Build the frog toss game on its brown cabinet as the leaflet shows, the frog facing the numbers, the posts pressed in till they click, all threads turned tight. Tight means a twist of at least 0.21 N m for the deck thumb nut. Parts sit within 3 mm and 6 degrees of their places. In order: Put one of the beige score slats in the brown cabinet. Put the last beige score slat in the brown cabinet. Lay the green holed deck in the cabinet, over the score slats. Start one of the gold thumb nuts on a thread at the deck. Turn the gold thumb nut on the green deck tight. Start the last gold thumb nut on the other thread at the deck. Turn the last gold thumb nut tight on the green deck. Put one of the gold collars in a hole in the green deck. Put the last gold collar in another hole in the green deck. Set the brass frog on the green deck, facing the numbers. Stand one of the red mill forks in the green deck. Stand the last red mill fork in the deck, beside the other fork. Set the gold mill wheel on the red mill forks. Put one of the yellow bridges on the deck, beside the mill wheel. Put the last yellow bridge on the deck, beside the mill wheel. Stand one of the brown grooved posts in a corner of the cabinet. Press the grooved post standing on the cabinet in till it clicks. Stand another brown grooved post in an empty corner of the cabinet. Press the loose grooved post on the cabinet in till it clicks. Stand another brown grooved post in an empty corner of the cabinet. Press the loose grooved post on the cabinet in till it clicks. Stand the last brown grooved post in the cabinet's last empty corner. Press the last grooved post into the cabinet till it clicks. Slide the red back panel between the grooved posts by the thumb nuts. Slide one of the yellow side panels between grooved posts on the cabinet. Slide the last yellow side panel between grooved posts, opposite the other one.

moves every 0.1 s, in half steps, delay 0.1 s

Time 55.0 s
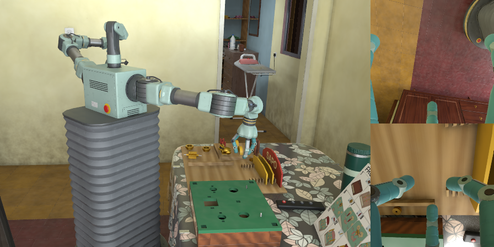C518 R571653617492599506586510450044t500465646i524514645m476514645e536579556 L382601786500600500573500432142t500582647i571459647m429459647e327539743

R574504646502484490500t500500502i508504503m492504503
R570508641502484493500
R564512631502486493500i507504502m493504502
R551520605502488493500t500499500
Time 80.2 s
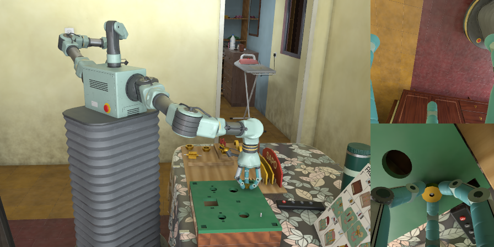C518 R563662552500600500591500542020t500481646i516509646m485510647e501587524 L382601786500600500573500432142t500582647i571459647m429459647e327538743

R494492499500454500500t500499500i501501500m499501500e499494498
R494492499500416500500t500497500i502501500m498501500e502486499
R497494500500386500500t500496499i503500499m498501499e506482501
R497496500500368500500t500496500i503500499m498501499
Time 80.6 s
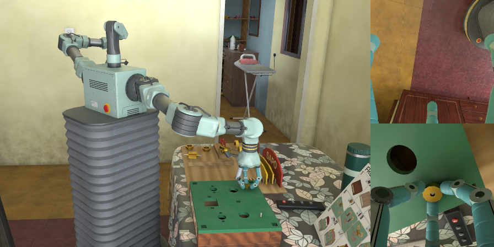C518 R563661552500600500580500560025t500480646i517512647m483511647e500586524 L382601786500600500573500432142t500582647i571459647m429459647e327538743

R498498501500364500500t500499500m498502499
R497498500500362500500m499501500e507476502
R498498501500362500500
R500498500500360500500t500499500m498501500e508484504
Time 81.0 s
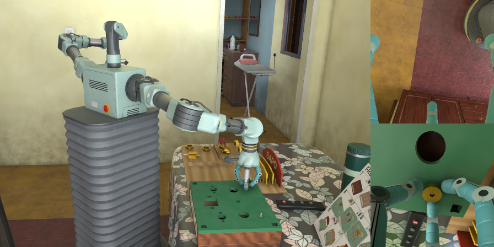C518 R563661552500600500517500599031t500477646i520512646m480512647e502582524 L382601786500600500573500432142t500582647i571459647m429459647e327538743

R499498498500360500500i501500501m498500500
R499498498500362500500
R499496498500362500500t500499501i501501501e507482502
R499498498500362500500
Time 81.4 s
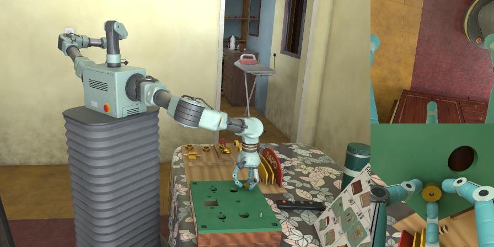C518 R563661552500600500441500581033t500476646i521512646m479513647e503578525 L382601786500600500573500432142t500582647i571459647m429459647e327538743

R497498500500360500500
R497498500500360500500e505482503
R497496500500362500500
R500496500500362500500e505490503
